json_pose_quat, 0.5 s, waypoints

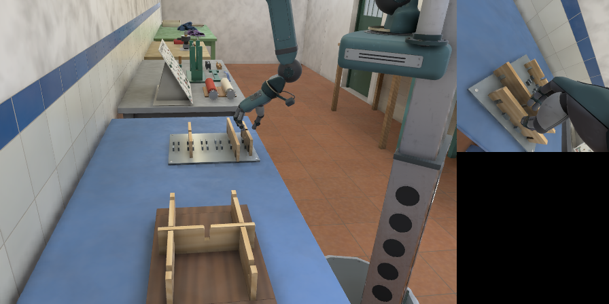R 428 140 81, 20 -22 -96, 74 67 0, 24, tips 15 28 124, 21 66 125, 4 67 125. Base. Camera -184 1141 507, 52 -75 -41, -82 -58 2
{"arm": {"position": [0.428, 0.140, 0.081], "rotation": [0.138, 0.399, 0.905, -0.058], "gripper": 0.024, "thumb": [0.015, 0.028, 0.124], "index": [0.021, 0.066, 0.125], "middle": [0.004, 0.067, 0.125]}, "base": [0.000, 0.000, 0.000]}

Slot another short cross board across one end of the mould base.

{"arm": {"position": [0.427, 0.141, 0.047], "rotation": [0.139, 0.400, 0.904, -0.060], "thumb": [0.015, 0.027, 0.124], "index": [0.021, 0.067, 0.125]}}
